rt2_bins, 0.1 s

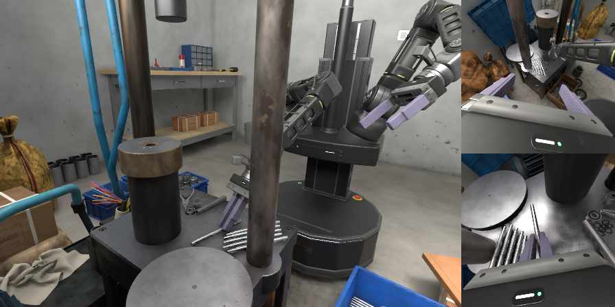R 713 -83 17, 62 -18 -76, -28 -96 0, 11. L 474 227 315, 53 -55 -65, -81 -56 -19, 110. Camera 1205 271 432, -78 -54 -31, -57 82 2

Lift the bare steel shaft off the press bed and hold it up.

0 128 128 128 128 128 128 255 128 128 128 128 128 128 0
